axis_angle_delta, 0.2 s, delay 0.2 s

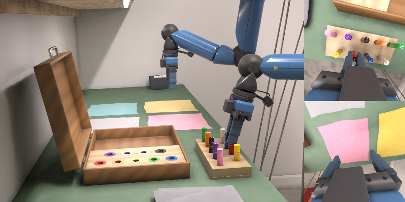R 398 -340 161, 0 0 -100, 1 -100 0, 94. L 284 196 82, 26 0 -97, 0 -100 0, 16. Base. Camera 583 1243 449, -6 -97 -22, -100 7 -4

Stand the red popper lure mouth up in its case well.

right position: 0.0 0.0 0.0
left position: 0.5 0.0 4.9; rotation: 0.12 0.98 0.17 0.1; gripper: 1.2
base: 0.0 0.0 0.0
